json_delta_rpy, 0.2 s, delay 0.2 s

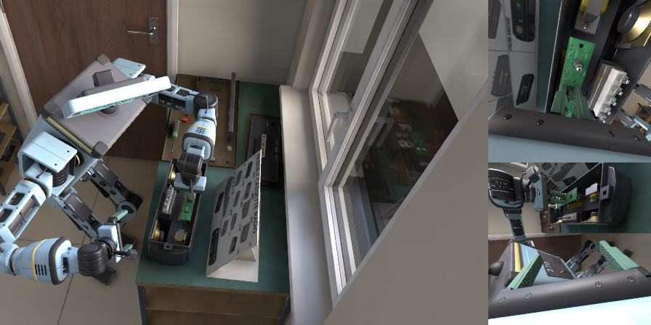R 394 -327 232, -5 85 -52, 37 -47 -80, 108. L 490 -49 119, 1 0 -100, -96 -27 -1, 15. Base. Camera 877 -946 1461, -15 65 -75, 92 36 13

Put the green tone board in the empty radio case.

{"left": {"position": {"x": 0.0, "y": -0.2, "z": -2.3}, "grip": 0.08}}
